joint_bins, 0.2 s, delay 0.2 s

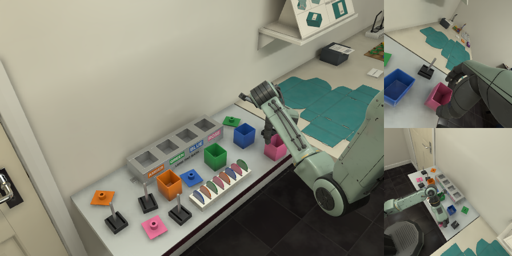R joints 20 5 107 -37 -100 67, 459 -266 98, 0 0 -100, -14 -99 0, 74, tips 20 9 149, 31 103 150, 8 103 150, -13 48 80. Torso joints 775. Base. Camera 34 570 843, 57 -54 -62, -71 -70 -4

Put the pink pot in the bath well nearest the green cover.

128 126 122 129 134 133 165 128 128 128 128 128 128 128 128 128 128 128 128 128 128 128 128
